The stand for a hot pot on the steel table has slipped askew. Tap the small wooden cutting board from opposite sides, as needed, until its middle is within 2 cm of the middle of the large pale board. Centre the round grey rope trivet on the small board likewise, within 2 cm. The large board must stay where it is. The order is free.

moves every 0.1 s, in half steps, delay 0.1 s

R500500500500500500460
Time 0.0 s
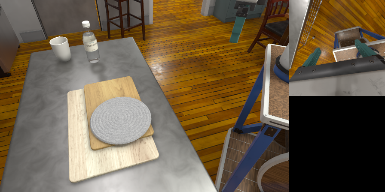C544 R566567386500600500543500590110

R494504501500500500460
R485508503500500500460
R466518509500502500460
R445528513500504500460
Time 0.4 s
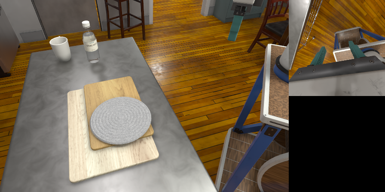C544 R563568387500600500543500590065

R427538517500506500460
R414544520500508500465
R407546522500508500500
R406548521502508501500
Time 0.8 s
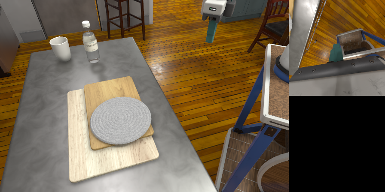C544 R546577391501600500548500588000

R407548522500510503500
R407546522499510502500
R407546522500510500500
R406548521502510501500
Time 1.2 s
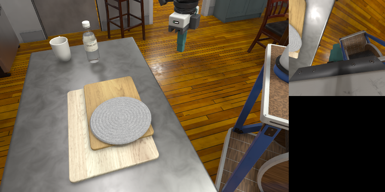C544 R528587395501600500553500585000

R407548522500508503500
R409546521500508503500
R414544520502508501500
R423540519500506500500
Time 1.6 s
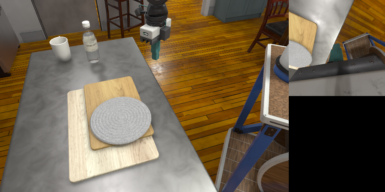C544 R505599401500600500560500580000

R442528513
R464518508
R482508504
hold
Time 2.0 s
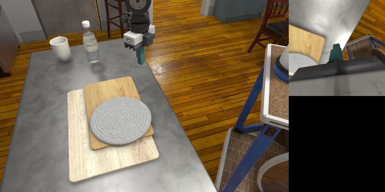C544 R493605404501600500561500579000

hold
hold
R500500500
R500502500
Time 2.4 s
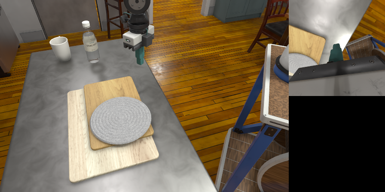C544 R493605404500600500561500579000

R497510500
R493524500
R484542501
R478550499
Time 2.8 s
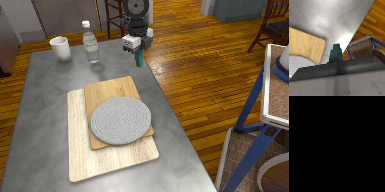C544 R492609404500600500561500579000

R479542491
R479528484
R481512483
R487502485
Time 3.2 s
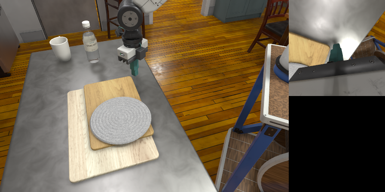C544 R487617402500600500561500579000

R490498490
R493500492
R495500494
R495498494
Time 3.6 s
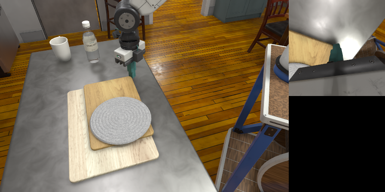C544 R485617399500600500561500579000

R495498494
R495500494
R494500495
R494500495
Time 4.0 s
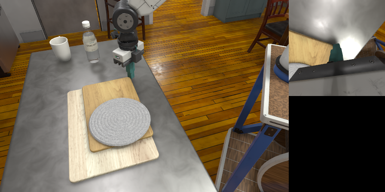C544 R484617398500600500561500579000

R495500494
R495500494
R495500494
R495498494
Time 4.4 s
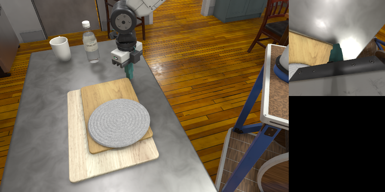C544 R482617397500600500561500579000

R495498494
R495500494
R495500494
R495500494
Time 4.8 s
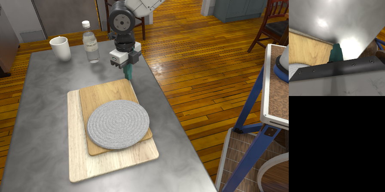C544 R481616396500600500561500579000

R495500494
R495500494
R494500495
R494500495
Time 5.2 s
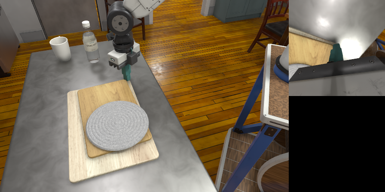C544 R480616394500600500561500579000

R496500495
R496500495
R494500495
R495500494
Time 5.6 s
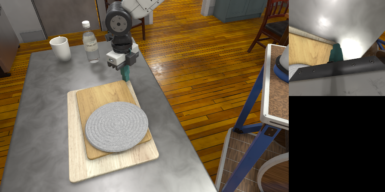C544 R479616394500600500561500579000

R495500494
R495498494
R494498495
R494500495
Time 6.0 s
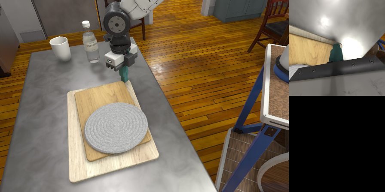C544 R478616392500600500561500579000

R495500494
R496500492
R495500494
R495500494
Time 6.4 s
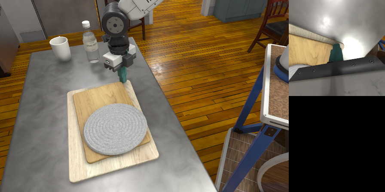C544 R477616391500600500561500579000

R495500494
R495500494
R495500494
R495500494
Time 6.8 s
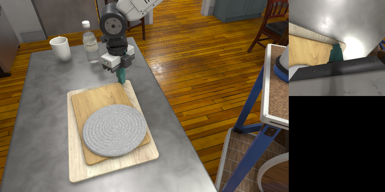C544 R476616390500600500561500579000

R495500496
R497500498
hold
hold
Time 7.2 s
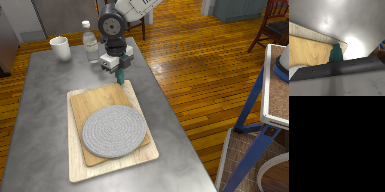C544 R475616389500600500561500579000

R500498500
R502488501
R505474504
R508456509500502500500
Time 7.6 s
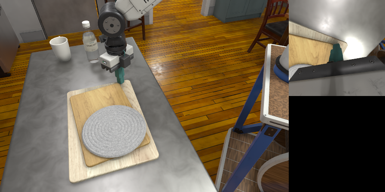C544 R475614389500600500561500579000

R512444504
R517450471500504500500
R521468433500506500500
R521486410500510500500
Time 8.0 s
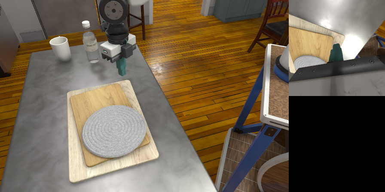C544 R478604385500600500563500577000

R518498401500512500500
R519502396500512500500
R519504396500514500500
R518504398500516500500
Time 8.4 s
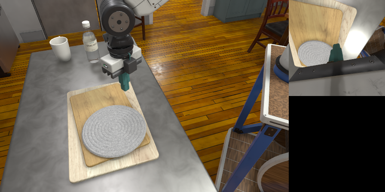C544 R482603366500600500569500572000

R519504396498514499500
R519504396498514499500
R517504395500514500500
R519504396500514500500
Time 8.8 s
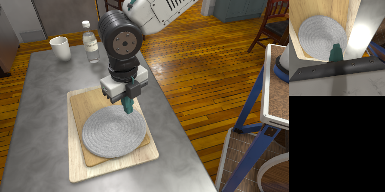C544 R486604340500600500578500563000

R519504399499512502500
R516502409499510502500
R514502423498506499500
R510502444498504499500
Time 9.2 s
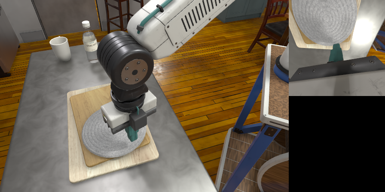C544 R490605318500600501583500556000

R506502466
R504502485
hold
R499498502
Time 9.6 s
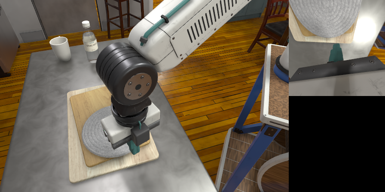C544 R491606312500600500584500555000

hold
hold
hold
R500508497
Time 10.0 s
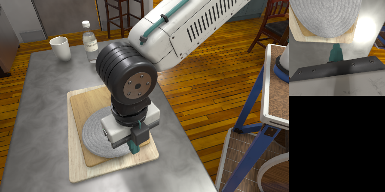C544 R491605312500600500584500555000

R502518494
R502534491
R499544492
R492534504
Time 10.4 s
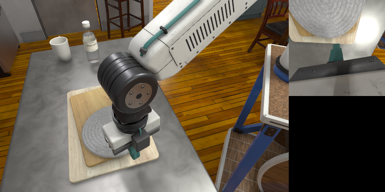C544 R491609311500600500584500555000

R487514517
R483504525
R483500525
R483498525
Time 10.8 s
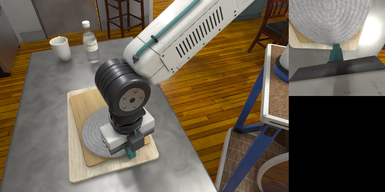C544 R488614314500600500584500555000

R484500528
R484500528
R483498525
R482498527
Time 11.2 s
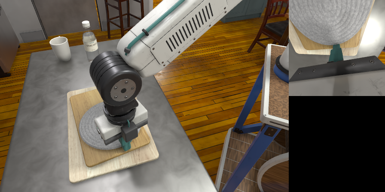C544 R484614320500600500584500555000

R484500528
R486500522
R488498516
R493498510
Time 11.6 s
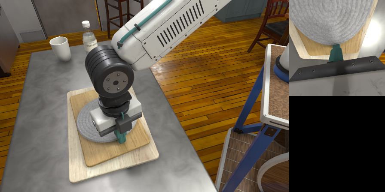C544 R481614325500600500584500555000

hold
hold
R501488498
R504474495
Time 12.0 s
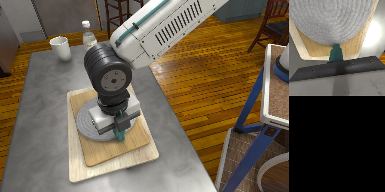C544 R480614326500600500584500555000

R510454490
R517436491500500500540
R526422502500500500540
R536418515500500500540
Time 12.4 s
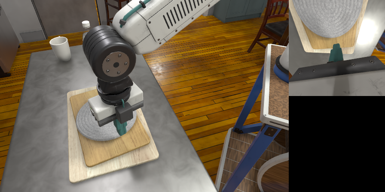C544 R483602325500600500584500555000

R545416527500500500540
R550418533501500498540
R547426534501500498540
R538440529500500500540
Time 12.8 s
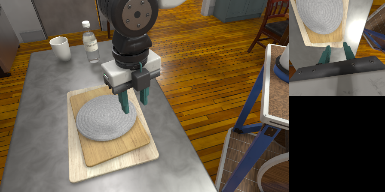C544 R493584331500600500584500555054

R527458521500500500540
R516474512501500498529
R506488505
hold
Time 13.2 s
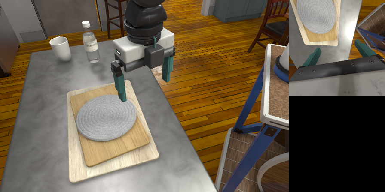C544 R498575335500600500584500555110

hold
hold
hold
R502500501
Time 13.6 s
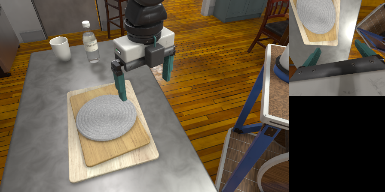C544 R498575335500600500584500555110

hold
hold
hold
hold
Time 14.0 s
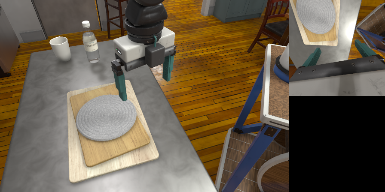C544 R499575335500600500584500555110

hold
hold
hold
hold
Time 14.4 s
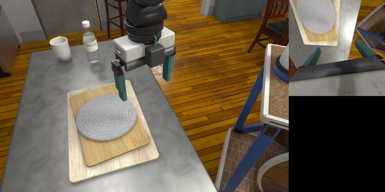C544 R499575335500600500584500555110

hold
hold
hold
hold
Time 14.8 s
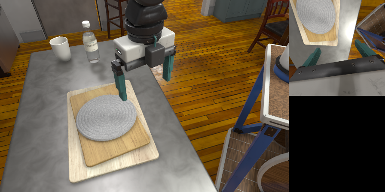C544 R499575335500600500584500555110

done
